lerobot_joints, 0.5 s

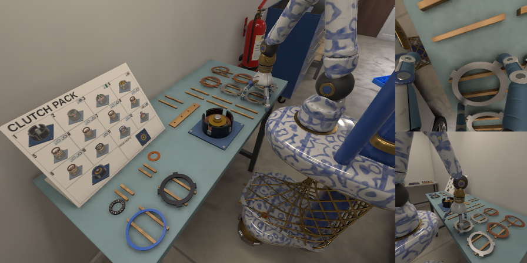R joints 15 15 -3 140 7 30 20, 320 -72 18, -7 8 -99, 70 -71 -10, 142, tips 0 -88 143, 72 41 145, -72 41 145. Torso joints 521. Base. Camera 82 780 604, 42 -59 -69, -81 -58 0
{"j1.pos": 15.1, "j2.pos": 15.2, "j3.pos": -3.3, "j4.pos": 140.0, "j5.pos": 7.4, "j6.pos": 30.3, "j7.pos": 20.3, "grip.pos": 100, "thumb_x.pos": 0.0, "thumb_y.pos": -88.2, "thumb_z.pos": 143.0, "index_x.pos": 71.6, "index_y.pos": 41.3, "index_z.pos": 144.6, "middle_x.pos": -71.7, "middle_y.pos": 41.2, "middle_z.pos": 145.1, "t1.pos": 520.9, "forward.pos": 0.0, "left.pos": 0.0, "turn_left.pos": 0.0}

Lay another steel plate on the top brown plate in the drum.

{"j1.pos": 14.8, "j2.pos": 14.0, "j3.pos": -3.4, "j4.pos": 139.8, "j5.pos": 7.1, "j6.pos": 31.6, "j7.pos": 20.6, "grip.pos": 93, "thumb_x.pos": 0.0, "thumb_y.pos": -88.3, "thumb_z.pos": 142.7, "index_x.pos": 49.7, "index_y.pos": 35.2, "index_z.pos": 150.1, "middle_x.pos": -51.8, "middle_y.pos": 35.2, "middle_z.pos": 149.7, "t1.pos": 521.0, "forward.pos": 0.0, "left.pos": 0.0, "turn_left.pos": 0.0}
